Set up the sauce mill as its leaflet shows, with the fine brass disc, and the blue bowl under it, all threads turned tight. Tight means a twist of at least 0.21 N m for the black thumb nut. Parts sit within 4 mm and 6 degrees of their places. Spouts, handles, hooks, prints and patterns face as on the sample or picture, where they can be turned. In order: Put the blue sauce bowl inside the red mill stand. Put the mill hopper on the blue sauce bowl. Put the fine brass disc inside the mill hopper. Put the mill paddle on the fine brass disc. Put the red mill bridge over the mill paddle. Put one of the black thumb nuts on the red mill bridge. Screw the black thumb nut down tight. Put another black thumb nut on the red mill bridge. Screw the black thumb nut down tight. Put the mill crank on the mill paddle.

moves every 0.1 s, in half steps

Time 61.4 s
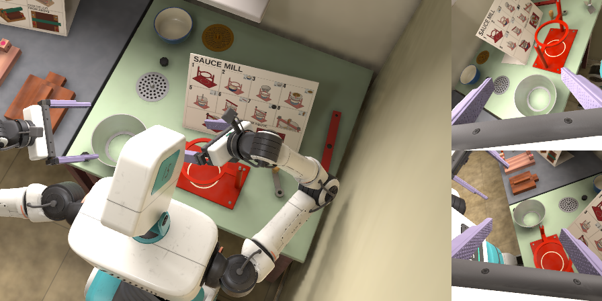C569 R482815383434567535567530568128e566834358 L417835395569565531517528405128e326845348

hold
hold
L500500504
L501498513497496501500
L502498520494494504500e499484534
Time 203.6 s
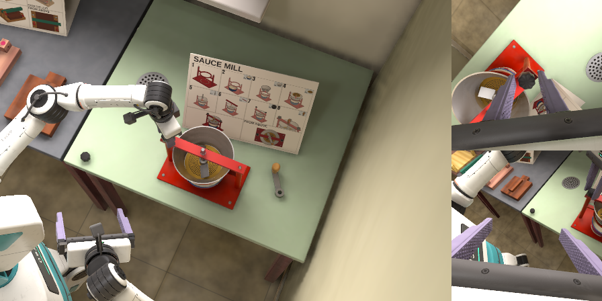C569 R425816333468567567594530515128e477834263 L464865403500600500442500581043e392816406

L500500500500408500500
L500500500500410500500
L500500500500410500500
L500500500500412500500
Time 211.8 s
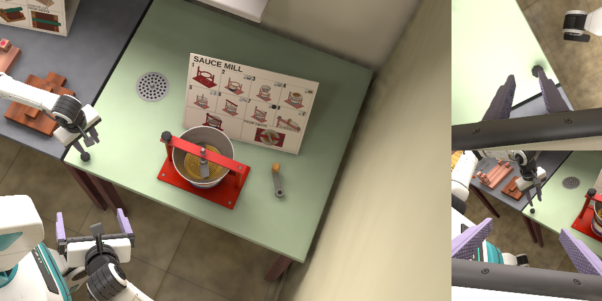C569 R425816334468567567594530515128e477834263 L400893406500600500431500428044e331830429

L454550485499482502500
L473534491500488500500
L489518495
L496506498
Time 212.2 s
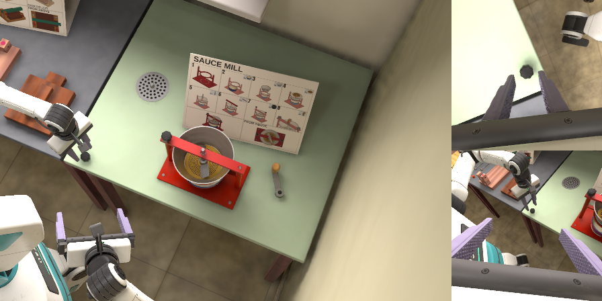C569 R425816333468567567594530515128e477834263 L395899404500600501436501423044e324833428

hold
hold
L500518500499500502500
L502536501
L502544501
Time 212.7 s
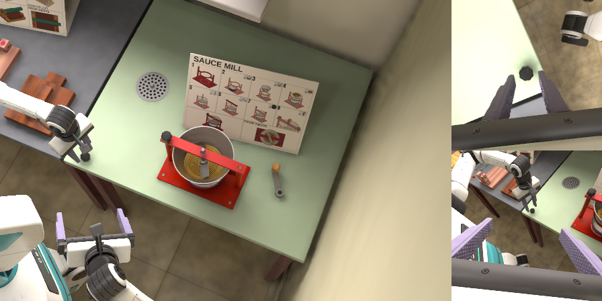C569 R425816333468567567594530515128e477834262 L395903404499600500436500423044e325834428

L502542501
L500536500
L498528499
L500514500
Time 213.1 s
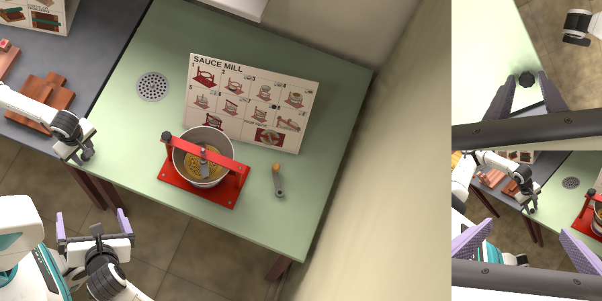C569 R425816334468567567594530515128e477834263 L395911404499600500436500423044e325836428

hold
hold
hold
L500500500498500499460
L500500500498500499460
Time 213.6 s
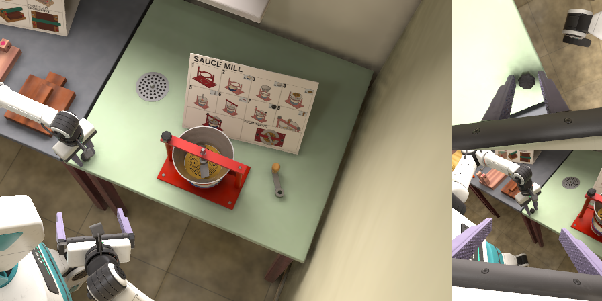C569 R425816333468567567594530515128e477834263 L395911404500600500436500423044e325836428

L500500500500500500460
hold
L500500500500500500472
hold
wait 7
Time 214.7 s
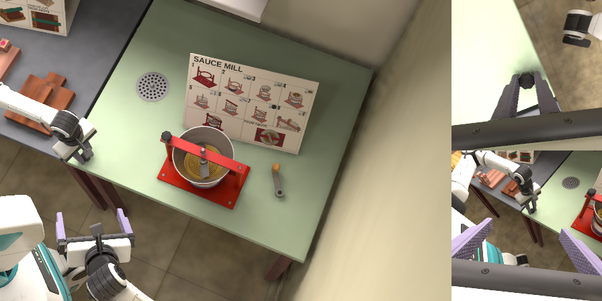C569 R425816333468567567594530515128e477834263 L395911404500600499436499423027e325836428

L500480500
L501462503
L503458508
L508460517e504484500
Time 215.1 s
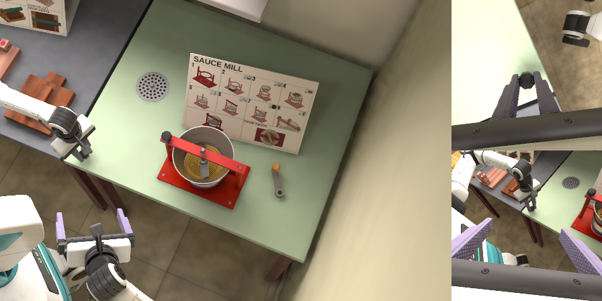C569 R425816333468567567594530515128e477834263 L396905405500600499436500423027e324835428

L519452536e513482501
L528444553e516484503
L533440562e523486503
L531440561e527482503
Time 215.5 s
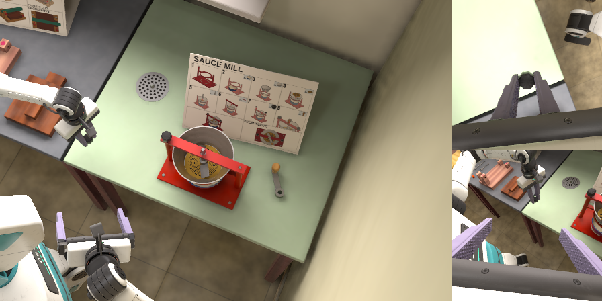C569 R425816334468567567594530515128e477834262 L401893415500600499436499423027e327831428

L525452548
L516468533
L508486517
L502496505
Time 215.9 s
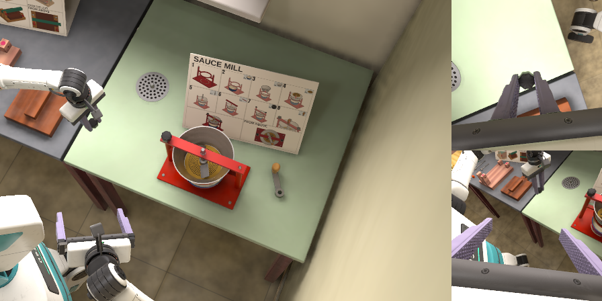C569 R425816333468567567594530515128e477834263 L405886422500600499436499423027e331829429

hold
hold
B505500495
B517500480
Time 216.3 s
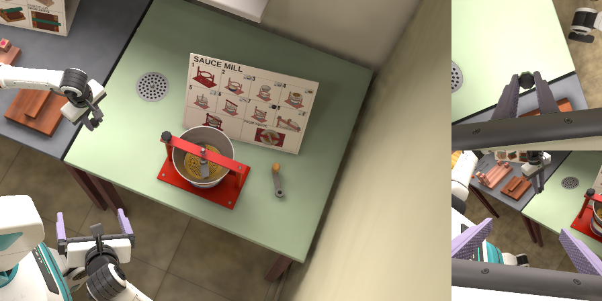C569 R426815333469567567594530514128e478834262 L407886423500600500435500424027e332829429

B531499462
R508502501 L506504500 B542498450
L505502498 B544498448
B537499456
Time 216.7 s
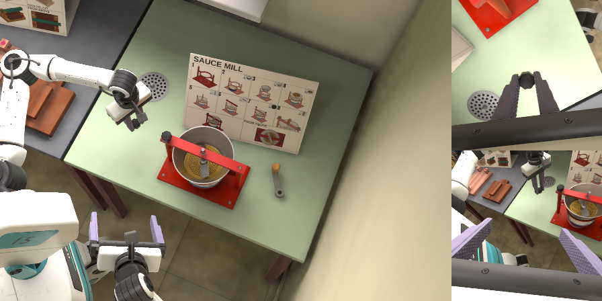C569 R448816331479567571595530500128e487834254 L442886422499600499425499434027e365829439

B522499473
L496498500 B510499491
L493498501 B514500499
B529500498
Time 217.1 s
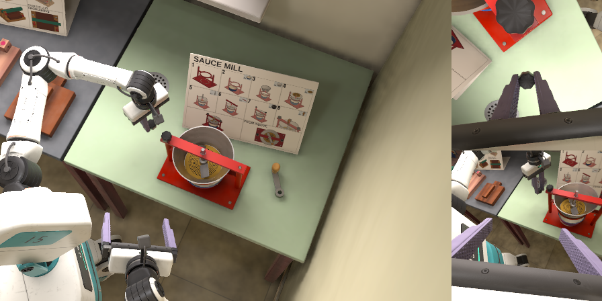C569 R454815331481567572595530497128e492834251 L452885422501600500423500436027e379829442

B542500495
B545500494
B537500495
B522500497
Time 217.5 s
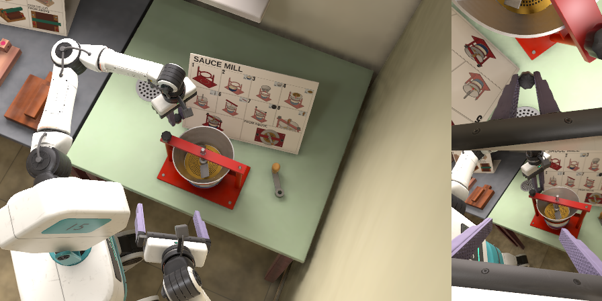C569 R472816336482567572595530496128e508834256 L471886427499600499422499437027e398829448

hold
hold
hold
hold
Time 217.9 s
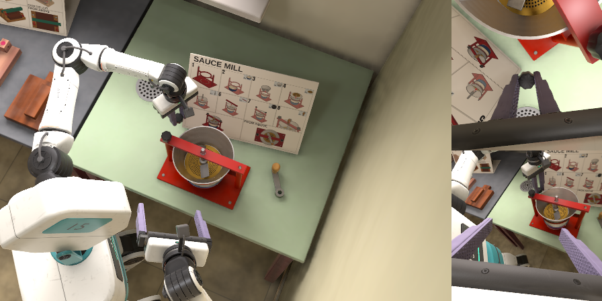C569 R472816336482567572595530496128e509834256 L471886427500600500422500437027e400829448

L502500501
hold
hold
L501484498500496500500
L503464497500488500500
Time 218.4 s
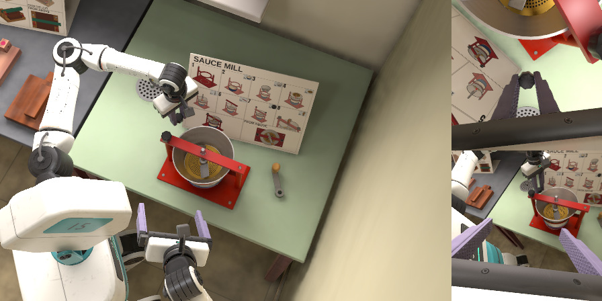C569 R472816336482567572595530496128e509834256 L471885427500600499423499436027e400829448

L508438492500480500500
L513422484500476500500
L524414473500472500500
L534416460500470500500
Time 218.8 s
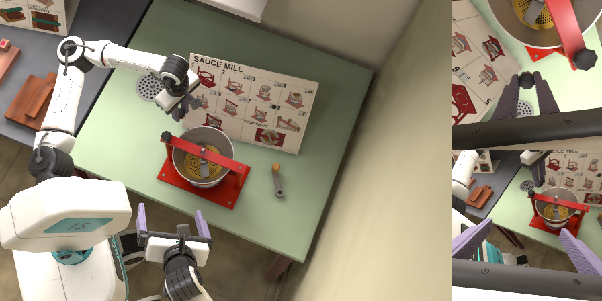C569 R472816336482567572595530496128e509834256 L474869424500600499435499424027e406824447

L546426448500468500500e563446474
L554438440500468500500e564438466
L560452434500468500500e565438460
L565466430500470500500e565444454
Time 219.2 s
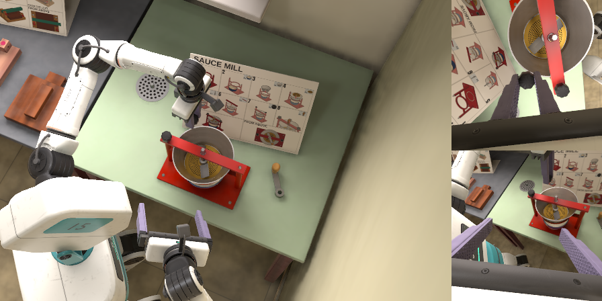C569 R472816336482567572595530496128e509834256 L485855411500600499455499411027e420811440

L567480424500470500500e567456450
L568492422501468498500
L569502423499468497500
L568512427499470497500
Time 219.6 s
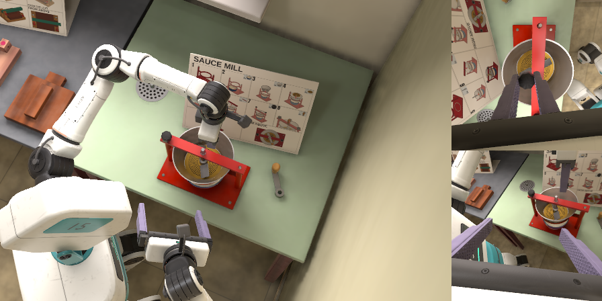C569 R472816336482567572595530496128e509834256 L500853394500600499478499403027e435804428

L561524432499472497500
L553532442501474498500
L537532459500480500500
L521524476498486499500
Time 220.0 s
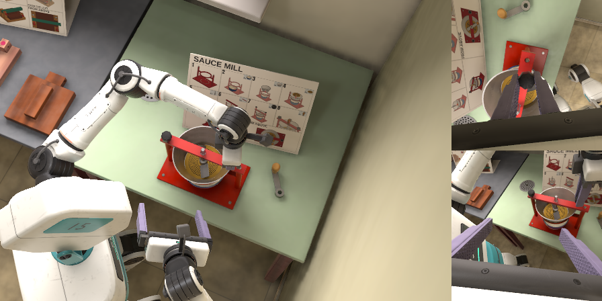C569 R472816336482567572595530496128e509834256 L511859382500600500496500400027e446805418

L508514491
hold
hold
hold
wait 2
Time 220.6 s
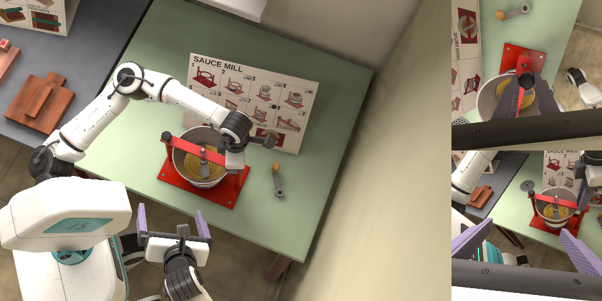C569 R472816336482567572595530496128e509834256 L512860380500600499499499400027e447806418

hold
L498500499
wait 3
L513504501
L523508501
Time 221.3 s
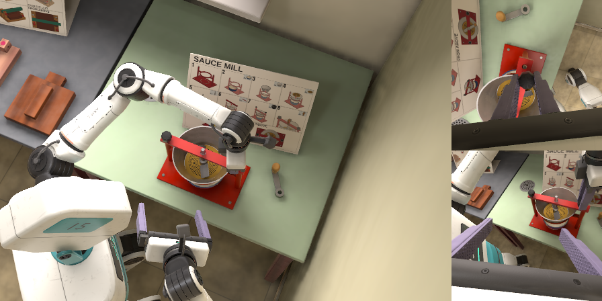C569 R472816336482567572595530496128e509834256 L513861380500600499499499400027e448806417

L523512501
L519512501503500499500
L512512503
L506510500
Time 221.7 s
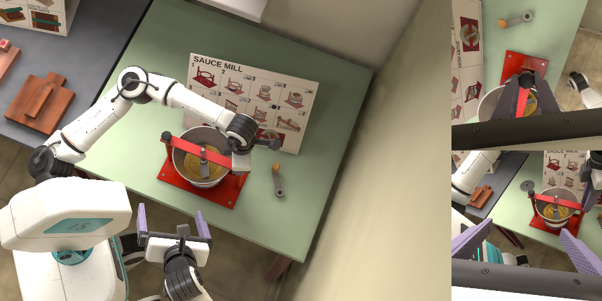C569 R472816336482567572595530496128e509834256 L517863381502600500499500400028e449807416

hold
hold
L500504500499546502505
L500504500501592503500
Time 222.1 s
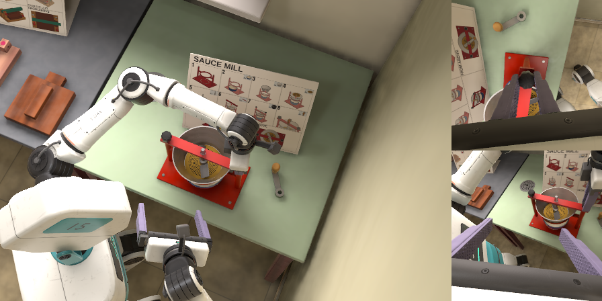C569 R472816336482567572595530496128e509834256 L517863381502600499477500403027e450808415

L500504500502610501500
L500504500502610501500e502508501
L500504500502612501500
L500504500503612499500
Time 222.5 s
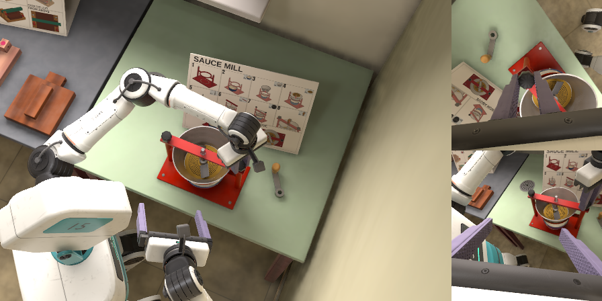C569 R472816336482567572595530496128e509834256 L517863381501600498413500451028e451810416

L500504500503612499500
L498504499503612499500
L498504499503612497500
L498504499503612497500
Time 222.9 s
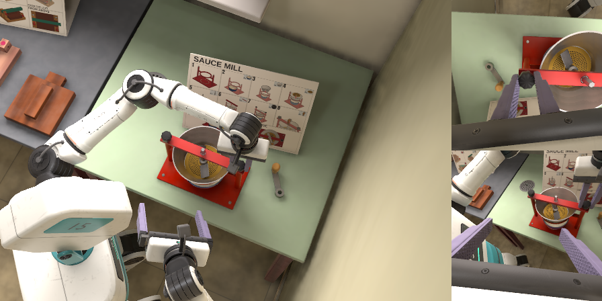C569 R472816336482567572595530496128e509834256 L517863381500600499405500530028e452812415

L498504499502614496500
L498504499502614496500e498504506
L498504499502612496500
L498504499502612496500
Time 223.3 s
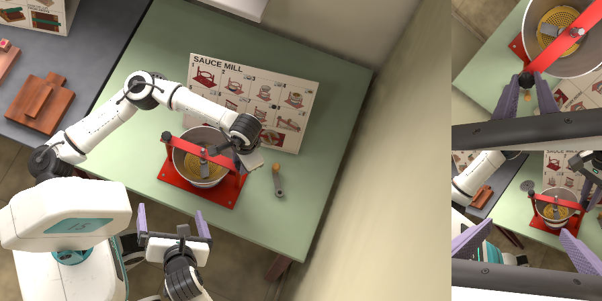C569 R472816336482567572595530496128e509834256 L517863381500600500458500591028e453814415

L498504499501612498500
L496504500501608498500
L496500500499584497500
L497496501499554497500
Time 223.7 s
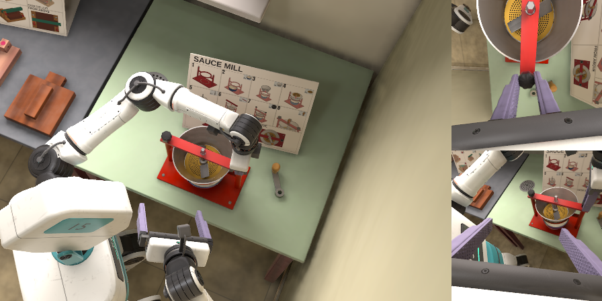C569 R472816336482567572595530496128e509834256 L517863381500600500525500597028e453815415

L497496501499526497500
hold
hold
L497496501500496500514
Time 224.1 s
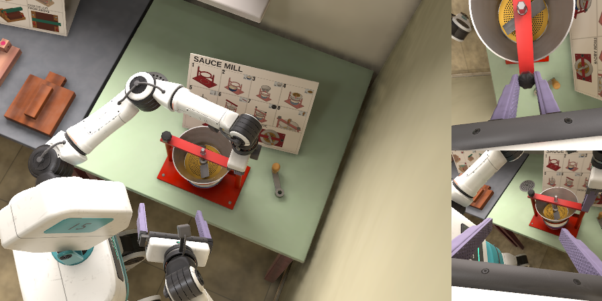C569 R472816336482567572595530496128e509834256 L517863381500600500531500595028e453816415

L497498501500484500500
L498498499499446497500
L497498501498410499500
L498500499500394500500
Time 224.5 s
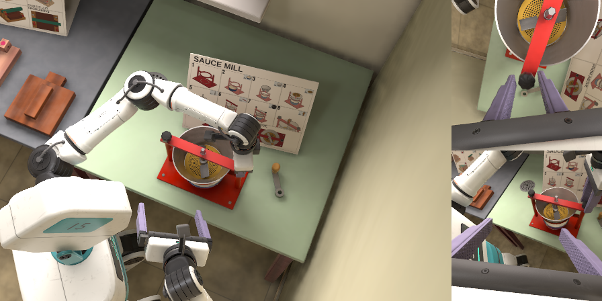C569 R472815336482567572595530496128e509834256 L517863381501600499484501599042e453815416

L500500500499392502500e496486498
L501500498500392500500
L500500500500390500500
L500500500497392501500
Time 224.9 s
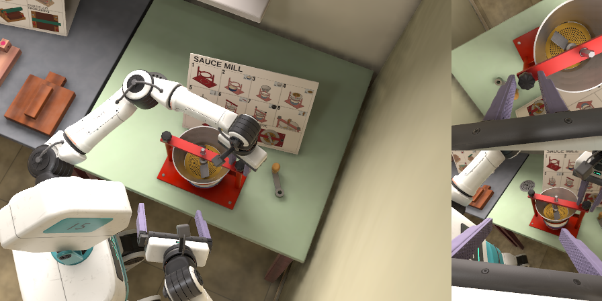C569 R472816336482567572595530496128e509834256 L517863380500600500417500556042e452813415

L500498500498392499500
L500500500500390500500
L500500500499390502500
L500500500499392502500
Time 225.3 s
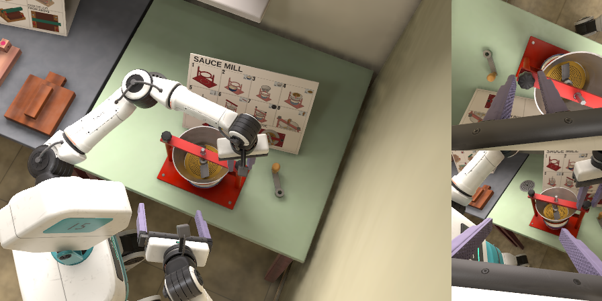C569 R472816336482567572595530496128e509834256 L517863381500600499402500478042e452811415

L500500500500392500500e494486500
L500500500500392500500
L500500500498392499500
L500500500500390500500
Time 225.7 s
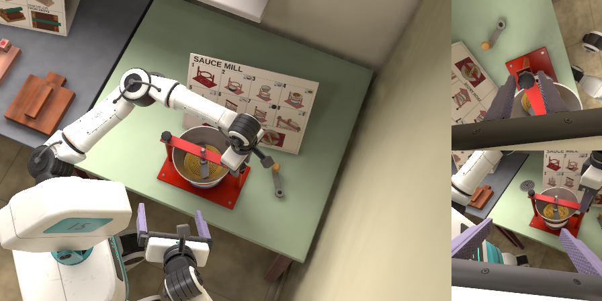C569 R472816336482567572595530496128e509834256 L517863381501600499448500414042e451809415

L500500500500390500500
L500500500500392500500
L500500500497392501500e495484496
L500500500497392501500
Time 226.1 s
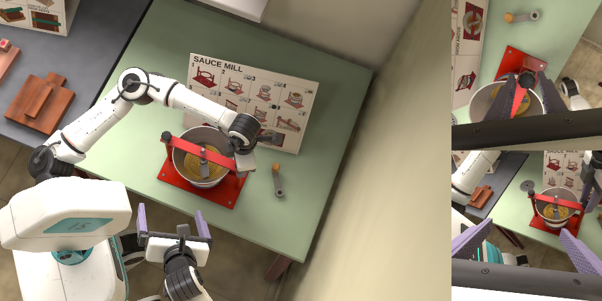C569 R472816336482567572595530496128e509834256 L517863381500600499527499404042e450806414

L500498500500392500500
L500500500502392501500
L500500500500390500500
L500500500499390502500
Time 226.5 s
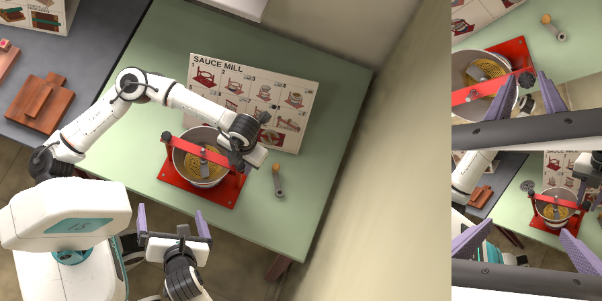C569 R472816336482567572595530496128e509834256 L517863381501600499589499454042e449804413

L500500500499392502500
L500500500500392500500
L500500500500396500500e492480492
L500500500500420500500
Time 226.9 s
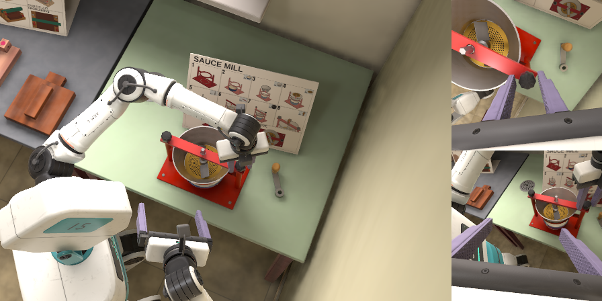C569 R472816336482567572595530496128e509834256 L517863381501600500596500529042e448800412

L500500500500448500500
L500500500500476500500
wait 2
L500500500500500500500
hold
L500500500500500500483
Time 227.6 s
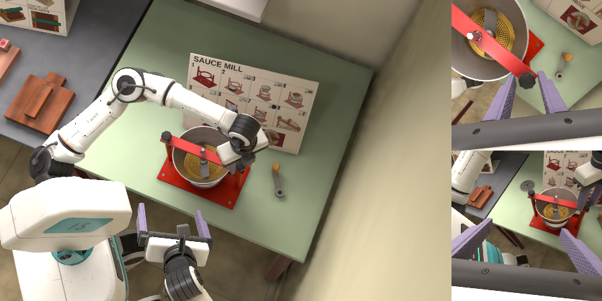C569 R472816336482567572595530496128e509834256 L517863381501600500590499545042e448799411

L500500500500506500500
L500500500500518500500
L500500500500552500500
L498500499500588500500
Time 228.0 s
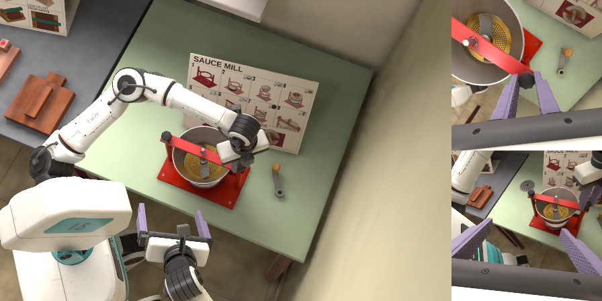C569 R472816336482567572595530496128e509834256 L517863381501600500596499527028e448800412

L498500499500604500500
L498500499500608500494
L498500499500608500500
L498500499500608500500
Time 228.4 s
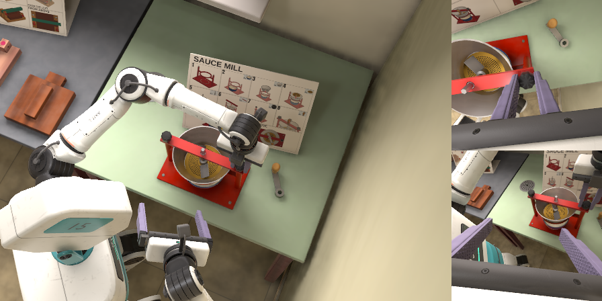C569 R472816336482567572595530496128e509834256 L517863381500600499587499450028e449804413

L498500499500608500500
L498500499501606498500
L498500499501606498500e500506504
L498500499501608498500
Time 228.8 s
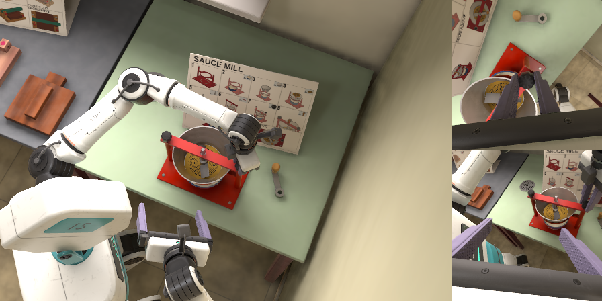C569 R472816336482567572595530496128e509834256 L517863381501600499525499403028e450806414

L498500499500608500500
L498500499501608498500
L498500499501608498500
L498500499503608499500
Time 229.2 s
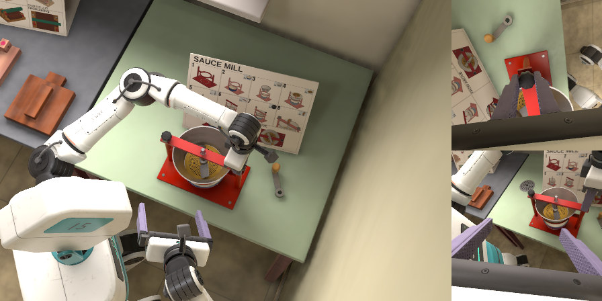C569 R472816336482567572595530496128e509834256 L517863381500600499447499415028e451809415

L498500499503608499500
L498500499501608498500
L498500499501608498500
L498500499501608498500e499502502
